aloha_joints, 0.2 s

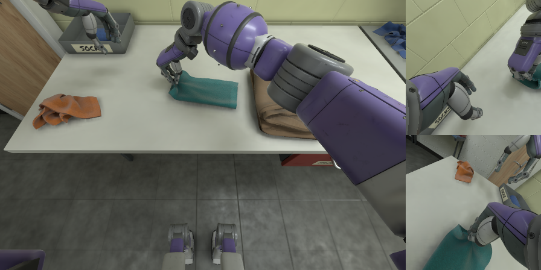R joints 100 1 -72 49 85 -62 -40, 599 105 844, -1 -5 -100, 20 98 -5, 0, tips 16 40 124, 22 50 126, 6 52 127, -12 47 122. L joints 132 56 -109 85 92 -46 9, 629 282 962, 0 0 -100, -94 34 0, 43, tips 15 -18 125, 21 -76 126, 4 -75 126, -12 -76 122. Torso joints 392. Base. Head 0 62. Camera 163 0 1252, 47 0 -88, 0 -100 0
[2.310, 0.978, -1.901, 1.477, 1.610, -0.801, 0.164, 0.44, 0.015, -0.018, 0.125, 0.021, -0.076, 0.126, 0.004, -0.075, 0.126, -0.012, -0.076, 0.122, 1.746, 0.026, -1.262, 0.853, 1.487, -1.085, -0.689, 0.00, 0.016, 0.040, 0.124, 0.022, 0.050, 0.126, 0.006, 0.052, 0.127, -0.012, 0.047, 0.122, 0.392, 0.000, 0.000, 0.000, 0.002, 1.083]

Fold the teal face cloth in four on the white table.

[2.310, 0.978, -1.901, 1.478, 1.610, -0.801, 0.164, 0.45, 0.015, -0.017, 0.125, 0.021, -0.076, 0.126, 0.004, -0.075, 0.126, -0.012, -0.076, 0.121, 1.745, 0.027, -1.263, 0.858, 1.486, -1.085, -0.687, 0.00, 0.020, 0.077, 0.103, 0.018, 0.024, 0.111, 0.005, 0.037, 0.118, -0.012, 0.047, 0.121, 0.392, 0.000, 0.000, 0.000, 0.002, 1.082]
